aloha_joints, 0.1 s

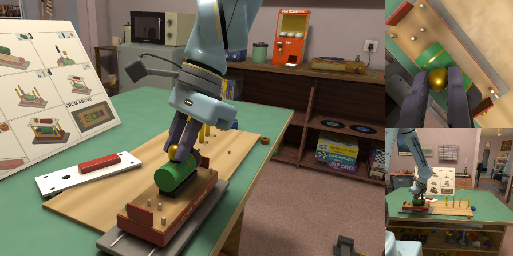R joints -6 32 -17 122 53 41 45, 518 16 117, 19 36 -91, 87 -49 -1, 20. Torso joints 506. Camera 326 352 295, 40 -84 -36, -89 -45 4
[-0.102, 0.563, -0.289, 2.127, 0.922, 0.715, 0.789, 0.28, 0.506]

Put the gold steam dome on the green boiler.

[-0.100, 0.564, -0.288, 2.127, 0.924, 0.714, 0.786, 0.16, 0.506]
